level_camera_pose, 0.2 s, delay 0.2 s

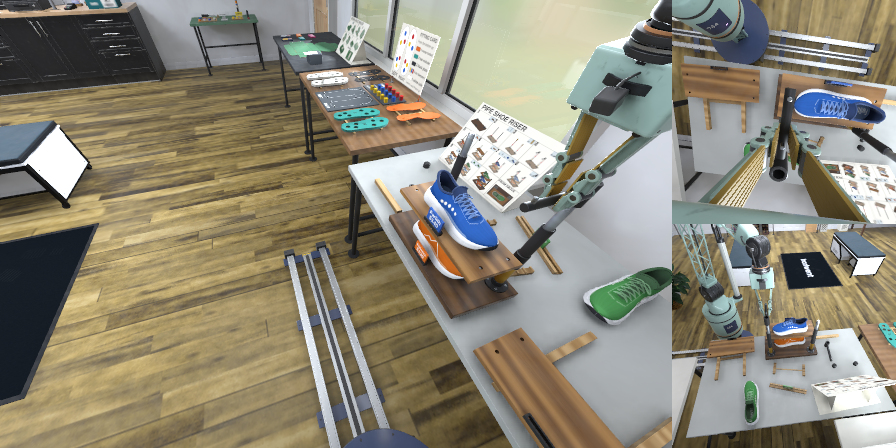R 432 318 363, 13 99 4, -31 0 95, 18. Base. Head 37 48. Camera 731, 0 74 67, 100 0 0
R608579341513599504469500595018 B500500500 E500500

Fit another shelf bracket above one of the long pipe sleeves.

R608587340514599504469500595000
